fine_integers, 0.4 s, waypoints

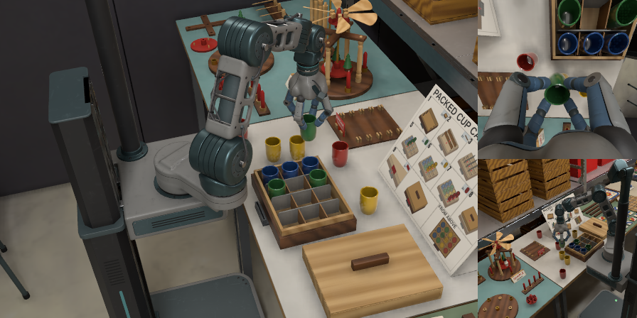R 445 115 162, 0 1 -100, -72 69 0, 42, tips 0 -30 157, 29 0 157, 0 30 158, -30 0 157. Base. Camera -5 -1197 1142, 14 77 -63, 97 -24 -7
44539,11462,16227,-12350,28794,122,4152,0,-3022,15705,2928,0,15717,0,3031,15793,-3018,0,15749,0,0,0

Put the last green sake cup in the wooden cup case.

36497,-3285,15456,-12364,28851,-37,2692,0,-2069,15359,1587,0,15183,0,1473,15194,-1638,0,15218,4,0,0
